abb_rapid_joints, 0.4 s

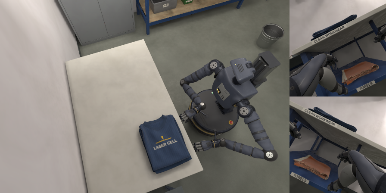R joints 45 13 -81 117 146 85 -96, 499 85 619, 70 25 -67, 69 -1 72, 88, tips 15 -5 124, 21 99 125, 4 98 125, -13 98 122, -28 98 106. L joints 42 88 -77 130 -49 -39 134, 500 294 619, 70 -27 -67, -69 1 -72, 88, tips 15 5 124, 22 -99 125, 4 -98 125, -12 -99 122, -28 -97 106. Torso joints 329. Base. Camera 928 415 2113, -12 -42 -90, -94 35 -4
T_ROB_R: MoveAbsJ [45.0,13.0,-81.5,117.1,145.7,85.4,-95.6], vmax, fine, tool0;
T_ROB_R: g_MoveTo 88.2;
T_ROB_R: Set_thumb [14.7,-4.9,124.4];
T_ROB_R: Set_index [21.4,98.6,125.4];
T_ROB_R: Set_middle [3.5,98.0,125.1];
T_ROB_R: Set_ring [-12.9,98.5,121.6];
T_ROB_R: Set_little [-28.0,97.6,105.9];
T_ROB_L: MoveAbsJ [41.8,87.7,-76.7,129.9,-49.4,-38.7,134.1], vmax, fine, tool0;
T_ROB_L: g_MoveTo 88.2;
T_ROB_L: Set_thumb [15.0,4.8,124.4];
T_ROB_L: Set_index [21.6,-98.6,125.3];
T_ROB_L: Set_middle [3.6,-98.1,125.4];
T_ROB_L: Set_ring [-12.4,-98.9,122.0];
T_ROB_L: Set_little [-27.8,-97.3,106.0];
Set_torso [329.0];
Set_base [0.0,0.0,0.0];

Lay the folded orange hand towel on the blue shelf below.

T_ROB_R: MoveAbsJ [43.6,14.5,-84.0,121.9,143.4,89.1,-96.0], vmax, fine, tool0;
T_ROB_R: g_MoveTo 95.6;
T_ROB_R: Set_thumb [14.7,-11.0,123.4];
T_ROB_R: Set_index [21.5,104.8,124.3];
T_ROB_R: Set_middle [4.5,105.1,125.1];
T_ROB_R: Set_ring [-13.0,105.7,121.7];
T_ROB_R: Set_little [-28.4,103.4,102.4];
T_ROB_L: MoveAbsJ [39.7,91.2,-78.2,134.0,-52.1,-41.2,135.6], vmax, fine, tool0;
T_ROB_L: g_MoveTo 96.0;
T_ROB_L: Set_thumb [14.9,10.9,123.2];
T_ROB_L: Set_index [20.9,-103.6,124.8];
T_ROB_L: Set_middle [3.6,-104.8,125.4];
T_ROB_L: Set_ring [-12.4,-105.7,122.0];
T_ROB_L: Set_little [-27.8,-103.5,102.4];
Set_base [-0.2,0.0,0.0];
